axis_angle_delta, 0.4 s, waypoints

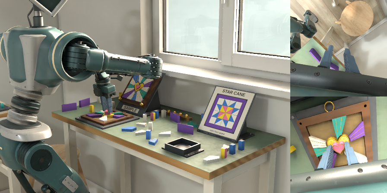R 343 -5 48, 13 0 -99, -1 -100 0, 29. L 290 398 155, 0 -1 -100, 80 60 -1, 28. Base. Camera -763 -1481 572, 65 72 -25, 74 -68 -2

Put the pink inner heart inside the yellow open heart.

right position: -0.2 0.1 -0.1; rotation: 0.00 1.00 0.00 0.7; gripper: 2.5
left position: 0.0 0.0 0.0
base: 0.0 0.0 0.0
